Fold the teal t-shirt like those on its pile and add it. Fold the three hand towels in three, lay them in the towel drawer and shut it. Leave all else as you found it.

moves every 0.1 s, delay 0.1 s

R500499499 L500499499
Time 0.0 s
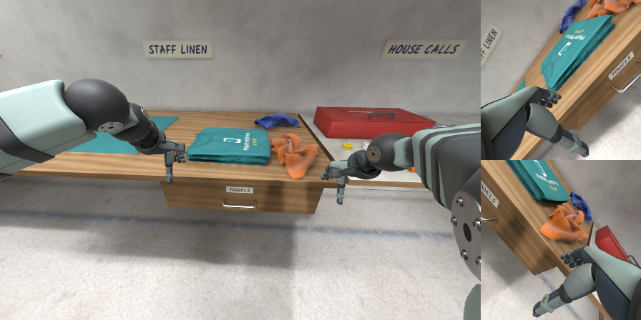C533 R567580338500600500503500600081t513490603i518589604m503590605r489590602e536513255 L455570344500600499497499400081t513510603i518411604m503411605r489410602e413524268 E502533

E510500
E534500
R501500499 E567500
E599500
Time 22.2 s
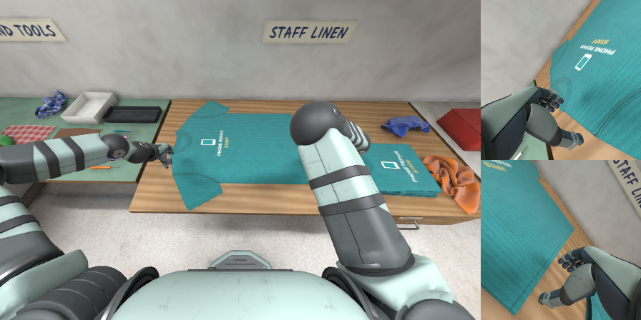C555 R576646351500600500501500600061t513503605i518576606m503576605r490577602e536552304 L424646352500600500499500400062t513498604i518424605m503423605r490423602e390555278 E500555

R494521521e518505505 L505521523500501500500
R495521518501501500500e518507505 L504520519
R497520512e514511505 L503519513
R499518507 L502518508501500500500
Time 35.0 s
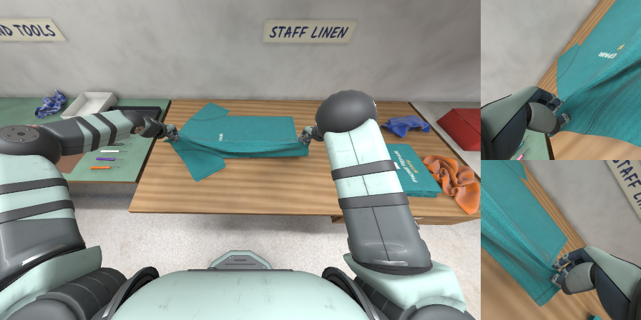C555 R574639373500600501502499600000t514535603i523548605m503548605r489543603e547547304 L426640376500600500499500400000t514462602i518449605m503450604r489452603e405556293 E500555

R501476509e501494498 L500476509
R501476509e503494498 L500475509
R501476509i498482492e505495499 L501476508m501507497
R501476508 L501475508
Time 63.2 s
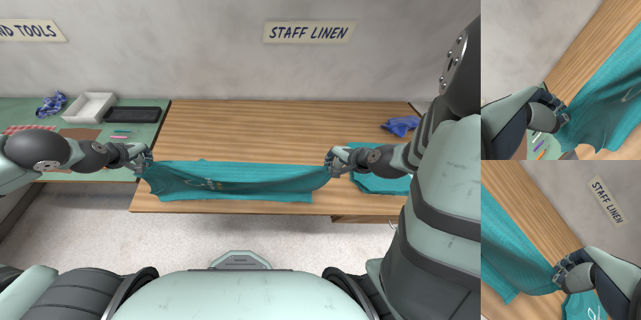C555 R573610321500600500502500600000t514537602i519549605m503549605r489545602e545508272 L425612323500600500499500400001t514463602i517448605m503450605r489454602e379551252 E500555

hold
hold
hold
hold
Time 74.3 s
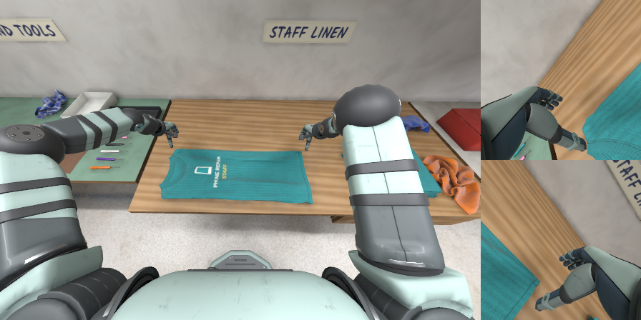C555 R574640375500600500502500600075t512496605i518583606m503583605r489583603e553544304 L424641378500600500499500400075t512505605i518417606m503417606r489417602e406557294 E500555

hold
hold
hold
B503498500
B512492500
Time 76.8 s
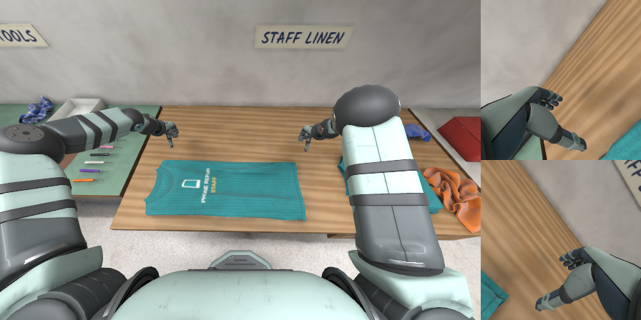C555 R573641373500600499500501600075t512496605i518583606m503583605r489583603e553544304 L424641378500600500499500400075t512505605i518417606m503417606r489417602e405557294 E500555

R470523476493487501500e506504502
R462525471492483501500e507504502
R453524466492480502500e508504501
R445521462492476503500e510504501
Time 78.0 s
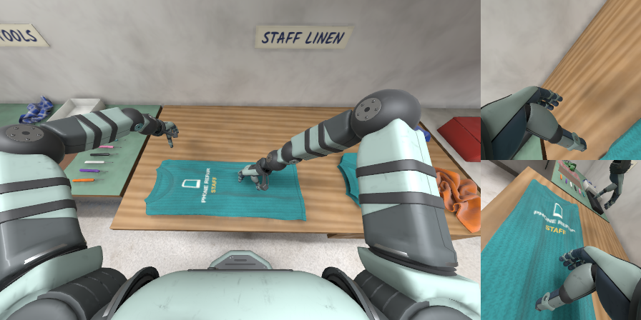C555 R508655326503598482413512547075t512496605i518583606m503583605r489583603e564547304 L424641378500600500499500400075t512505605i518417606m503417606r489417602e406557294 E500555

R464474466508474507500e508504500
R474483467508480505500e506507501
R485494470507487501500e504511503
R492499476505491499500e503513504
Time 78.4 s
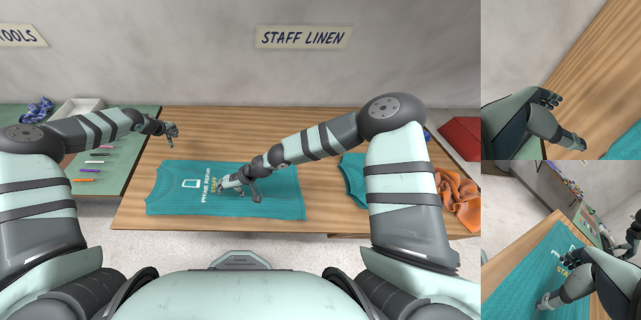C555 R490645309499600495400499510075t512496605i518583606m503583605r489583603e567550305 L424641378500600500499500400075t512505605i518417606m503417606r489417602e406556294 E500555

R496500484504494499500e502511503
R499500491503497500500
hold
R501499498
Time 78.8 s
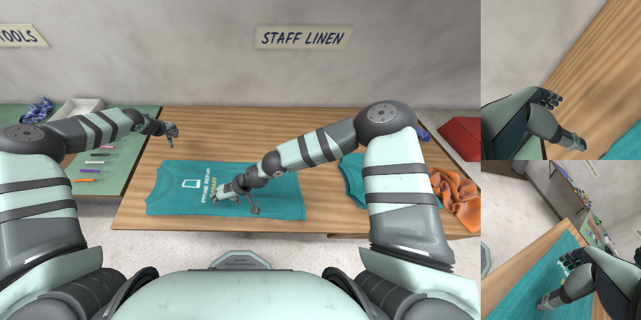C555 R488646304500600500400500502075t512496605i518583606m503583605r489583603e568553306 L424641378500600500499500400075t512505605i518417606m503417606r489417602e406557294 E500555

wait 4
R501500499
R502500500
hold
R501500499
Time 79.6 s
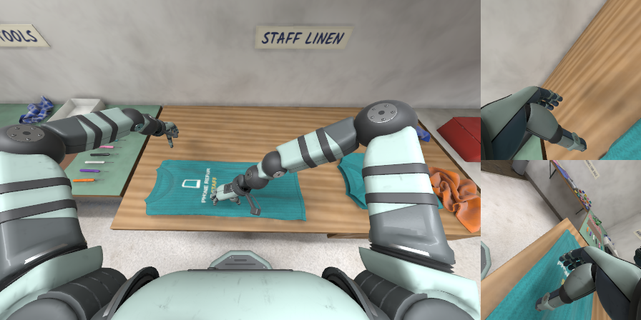C555 R489646304500600500400500502075t512496605i518583606m503583605r489583603e568552305 L424641378500600500499500400075t512505605i518417606m503417606r489417602e406557294 E500555

hold
hold
R501501499t500501500i500499500 L510500495500507500500t500499500
R501502499t500506501i500497501m501498500r500499500 L519501492500515500500t500494501i500502501m500501500r500501500
R500502499t501500500i500501500m501500500 L522502491500518500500t501500500i500499500m500500499
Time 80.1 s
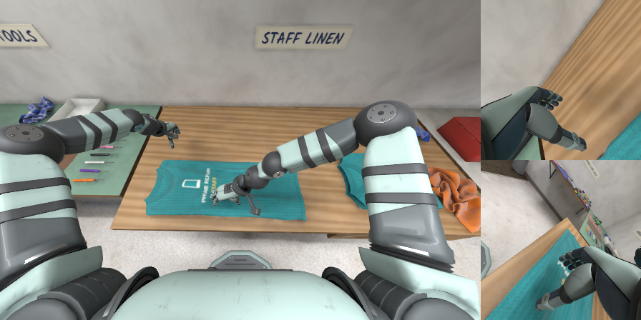C555 R489646304500600500400500502073t512497605i518582606m503583605r489583603e568553306 L428641376500600500488500401073t512503605i518417606m503417606r489417602e405556294 E500555

R500502499t500504501i500498500m500498500 L522502490500518500500t500496501i500502500m500501500
R500503499t500498499i500501499m500499500 L522502491500517500500t500502499i500498499
R501503499t500499500i500501500r500499500 L522501491501517500500t500500499i500501499m500501500r500501500
R501502499t500506501i500498501m500498500 L522502491500518500500t500498500i500501500m500502500
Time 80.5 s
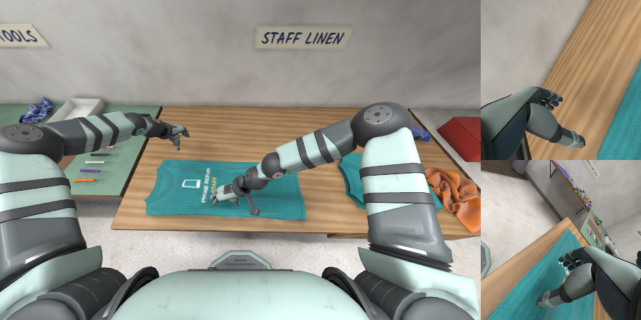C555 R488648304500600500400500502071t513499605i518582606m503581605r489582603e567554306 L436643373500600500466500406071t513502605i518417606m503418605r489418602e406556294 E500555

R501502499t500499500i500499500m499500500 L521502490500518500500t500501500i500501500m500501500
R500502499t500504500i500497500m500499500 L521502490500517500500t500501500i500501500
R500502499t500495499i500502499 L522502491500517500500t500501500r500501500
R500502499t500497499i500501499r500499500 L522502491500518500500t500498500m500501500
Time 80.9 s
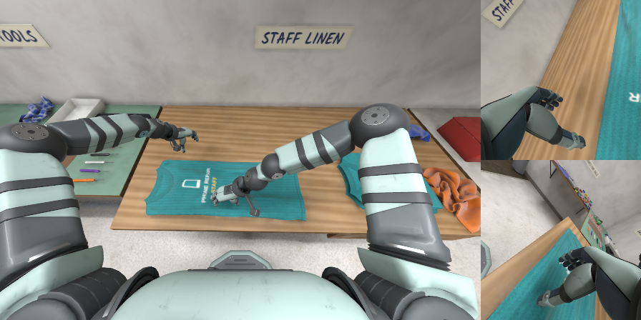C555 R488649304500600500400500502067t513501606i518580606m503580605r489582603e567555306 L445644370500600500443500418070t513502605i518419606m503419605r489418602e407556295 E500555

R500502499t500502500i500498500m500498500r500498500 L522502491500518500500t500492501i500503501m500503500r500501500
R500502499t500499499i500499500m500499500r500500499 L522502491500518500500t500501500i500499500m500500499
R501502499t500499500i500499500r500499500 L521502491500517500500t500497500i500503500m500501500r500501500
R501503499t500504500i500496500m500498500r500499500 L521502490500517501500t500503499i500499499e510506507
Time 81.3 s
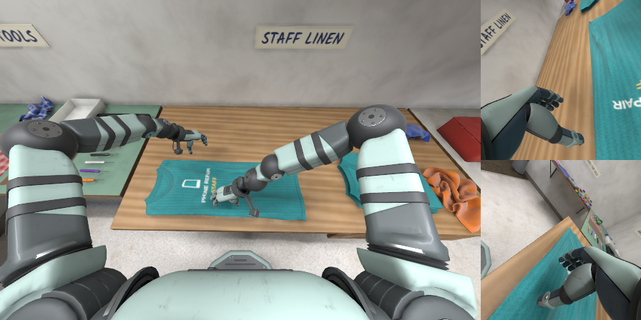C555 R488650304500600500400500502068t513499605i518580605m503579605r489581602e566556306 L454645366500600500423500436066t513499605i518420606m503421605r489419602e410557297 E500555

R500503499t500501500i500499500m500499500 L522502490500517501500r500501500
R500502499t500502500i500499500 L522502491500518500500t500497500i500502500m500502500
R500501499t500505500i500497500m500498500r500499500 L522502492500518500500t500499500i500501500m500501500r500501500
R500502499t500500499i500500499m500501500 L521502491500517500500i500501500
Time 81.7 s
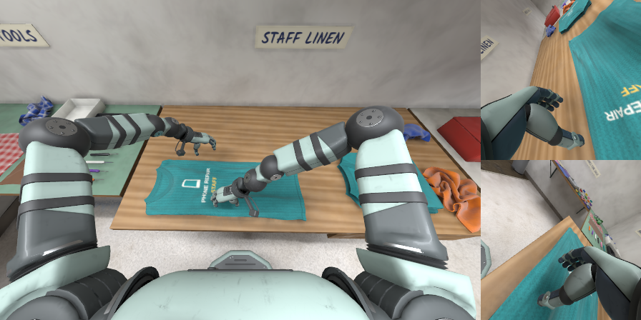C555 R488651304500600500400500502065t513501605i518578605m503578605r489580602e566556307 L463646363500600500409500459064t513499605i518422605m503422605r490420602e415558300 E500555

R500503499t500499500i500501500m500500499r500499500 L521502490500517500500t500501500r500501500
R500503499m500501500 L521502490500518500500r500501500
R501502499t500499500i500500501m500499500r500499500 L522502491500518500500i500501500r500501500
R501502499i500499500 L522502491500517500500t500497500i500503500m500501500r500501500
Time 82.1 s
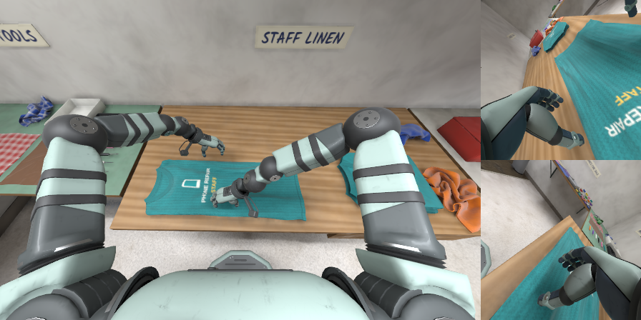C555 R487652304500600500400500502065t513501605i518578605m503578605r489579602e565557307 L472647359500600500401500484065t513499605i518422605m503422605r490421602e421559303 E500555

R500503499 L521503491500516500500t500500499i500501500
R499506499 L516508494500510500500t500498500i500502500
R498508499 L510513497t500501500i500499500
R497509499 L508515499
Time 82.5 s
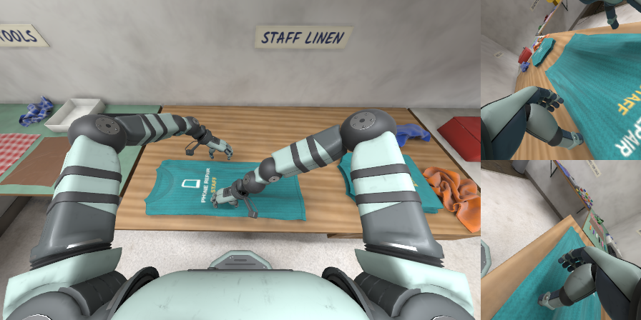C555 R487654304500600500400500502064t513501605i518577605m503577605r490578602e565559307 L479650357500600500400500503062t513498604i518424605m503423605r490422602e429561306 E500555

R496510499 L508515499
R497510499 L508515499
R497509498 L509515499501500500500
R498509498 L509515499
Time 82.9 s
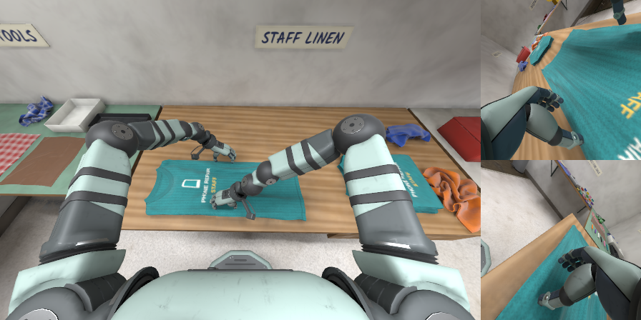C555 R486659304500600500400500502064t513501605i518577605m503577605r490578602e563562308 L483657357500600500400500502063t513498605i518423605m503423605r490422602e432566307 E500555

R498509499 L508514499
L505508499
R500502499
R500500499
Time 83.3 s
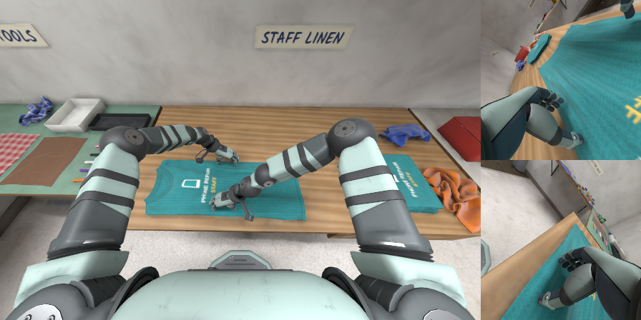C555 R485662304500600500400500502064t513501605i518577605m503577605r490578602e561565308 L485662357500600500400500503063t513498605i518423605m503423605r490422602e435571308 E500555

hold
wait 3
L500500500
hold
hold
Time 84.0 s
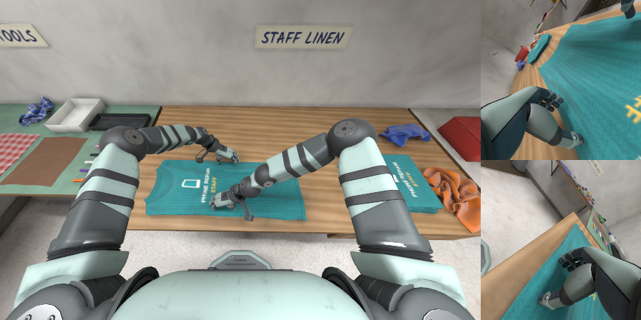C555 R485662304500600500400500502064t513501605i518577605m503577605r490578602e561565309 L485662357500600500400500502063t513498605i518423605m503423605r490422602e435571308 E500555

hold
R500502499 L500502498
R500505499 L500505498
R500506500 L500507498
R501506500 L500507499
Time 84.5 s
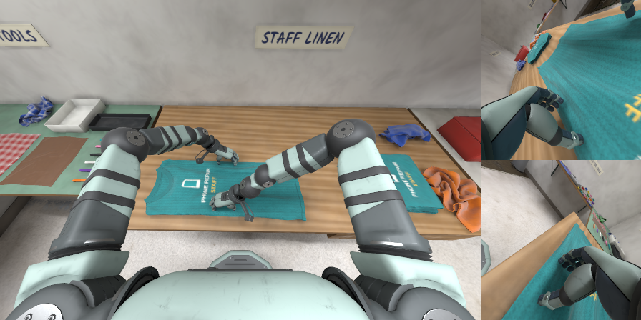C555 R485663304500600500400500502064t513501605i518577605m503577605r490578602e561566309 L485663357500600500400500502063t513498605i518423605m503423605r490422602e435572308 E500555

R501506499 L500506499
R500506499 L501506498
R500506499 L501506498
R500506499 L500506499
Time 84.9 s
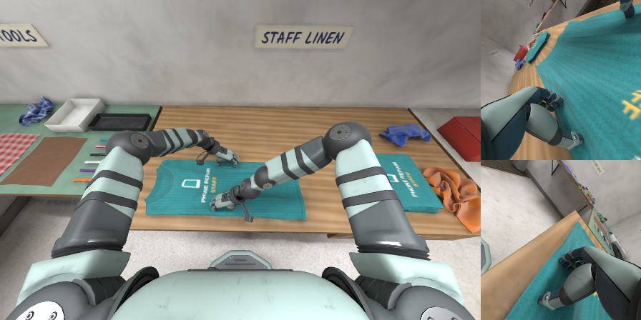C555 R485666304500600500400500502064t513501605i518577605m503577605r490578602e560568309 L485666357500600500400500503063t513498605i518423605m503423605r490422602e436575308 E500555

L500503499
R501501499
Rt500501500 Lm500499500
hold
hold
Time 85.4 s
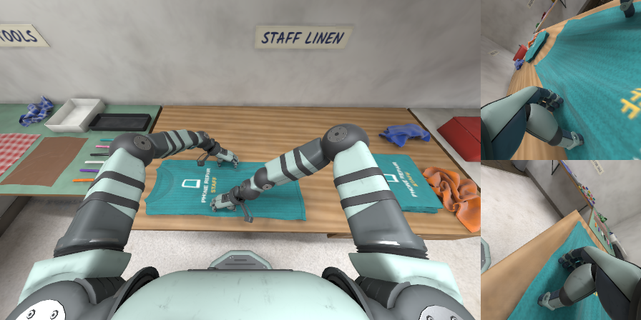C555 R485667304500600500400500502064t513501604i518577605m503577605r490578602e560570309 L485668357500600500400500503063t513499605i518423605m503423605r490422602e437576308 E500555

Rm500501500 L500502498
L500503498
Rt500501500 L500503499
Rm500500501
hold
L499503498
hold
Rt500502500i500499500 Li500501500m500500501r500501500
Rt500503500r500496500 Lt500499500r500504500
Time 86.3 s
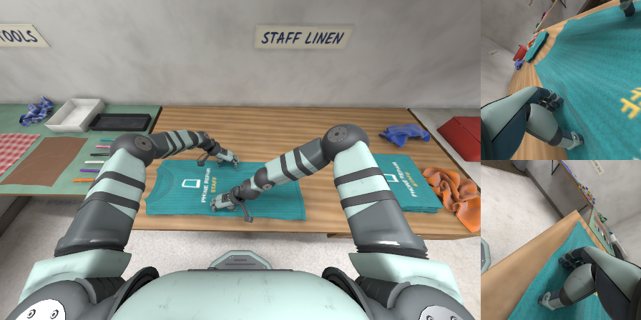C555 R485667305500600500400500502064t512501604i518577605m503577606r490578602e560570309 L485668358500600501400500503063t513499605i518423605m504423605r490422602e437577309 E500555

Rt500510500i500494500m500497499r500493500 Lt500490500i500506500m500503500r500507500
Rt501518499i500490500m500494499 Lt501481499i500511500m500505499
Rt501519499i500489500m500493499r500495500 Lt501477498i500513500m500507499r500504500
Rt501518498i500488500m500491500r500494500 Lt502476496i499515499m500509499r500505500
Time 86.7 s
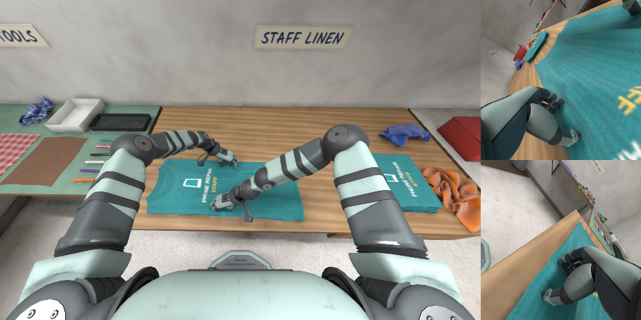C555 R485667305500600500400500502047t513512604i518571605m503574605r490572602e560570309 L485668358500600501400500503049t513490604i518429605m504427605r490429602e437577309 E500555

Rt501510498i500492499m500493500r500493500 Lt501486498m500508500r500507500
Rt500503499i500496499r500495500 Lt500496499i500507499m500505500r500505500
Rt500493501i500502500m500501500r500501500 Lt499508502i500499500m500499501r500499500
Rt499486502i500507501m500503501r500505500 Lt499516502i500493501m500495501r500496500
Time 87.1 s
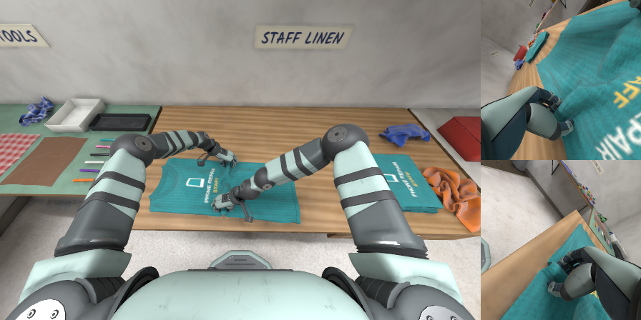C555 R485667304500600500400500502030t513523603i518563605m503567605r490565602e560570309 L485668357501600501400501503026t514475603i517438605m504435604r490434602e437577308 E500555

Rt499486502i500507501m500503501 Lt499516502i500492501r500495500
Rt499488501i500507501m500503501 Lt499515501i501492501m500495501
Rt500491500i500505500 Lt500512500i501493500
Rt500493500m500502500 Lt500510500m500497500
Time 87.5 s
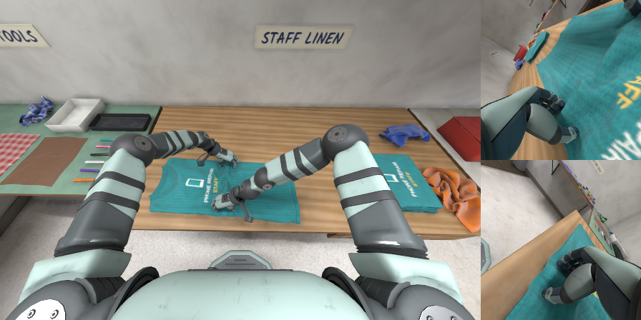C555 R485667304500600500400500502049t512508605i518570606m503570605r490570602e560570309 L485668358500600501400500503048t512491604i518431606m503430605r490430602e437577309 E500555

Rt500498500m501500500r500499500 Lt500503500i500498500m500499500r500501500
Ri500501500r500498500 Lt500496500i500501500m500501500r500504500
Rt501513499i500494499m500496499r500495500 Lt501485499i500507500m500504500r500506500
Rt502524497i500487499m500493499 Lt502475496i500512499m500507499
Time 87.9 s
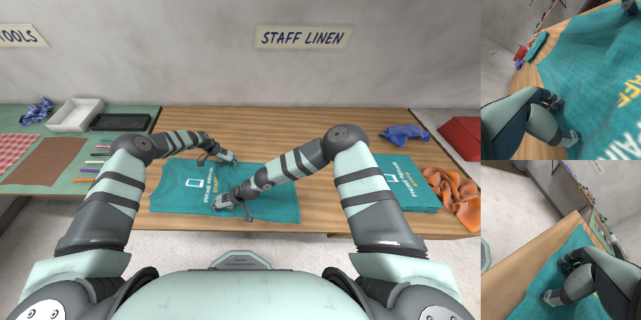C555 R485667304500600500400500502049t512508605i518570605m504569605r490568602e560570309 L485668358500600501400500503048t512491604i518430605m504430605r490433602e437577309 E500555

Rt502532493i500483498m500490499r500496500 Lt503469492i499517497m500509498
Rt502526492i500484497m500489498r500495500 Lt502476493i499516497m500510498r500504500
Rt501512496i500490498m500491499r500493500 Lt501491498i500510498m500507499r500507500
Rt500501500i500496499m500496500r500495500 Lt499502502i500504500m500504501r500508500
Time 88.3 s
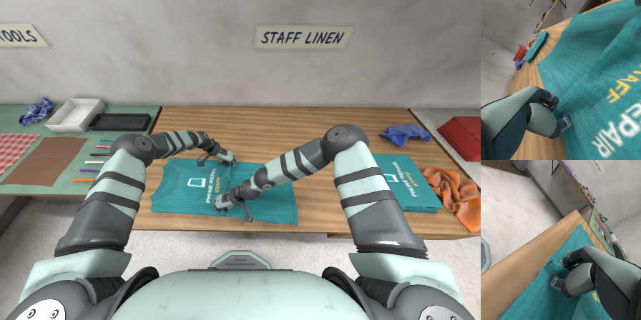C555 R485667304500600500400500502008t514536599i518555604m504558603r490562602e560570309 L485668357501600500400501503010t514465599i517444604m503441603r490438602e437577308 E500555

Rt499490503i500502500m500501501r500499500 Lt499505503i500502501r500507500
Rt499483504i500507501m500505501r500503500 Lt499506503i500501501r500505500
Rt499483504i500508502m500506501r500504500 L499502498t499506503i500500501r500504500
Rt499485503i500507502 Lm500502501
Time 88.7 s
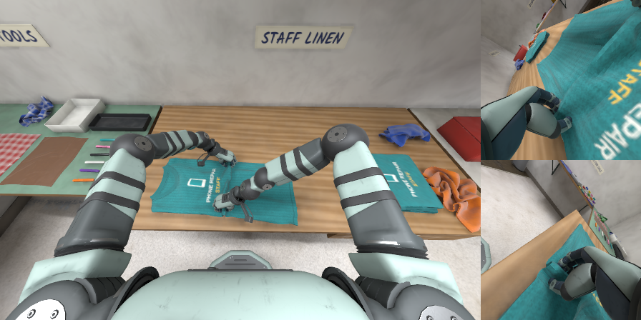C555 R485667304500600500400500502026t513522603i518560605m504560604r490562602e560570309 L485668357501600501400501503014t513471603i517445605m503442604r490446602e437577308 E500555

Rt499489501m500504501 Lt500504501r500502500
Rt499492500i500503500 Lr500502500
Rt500498500i499500500r500499500 Lr500502500
Rt500502500i500499500r500497500 Lt500504501r499500500
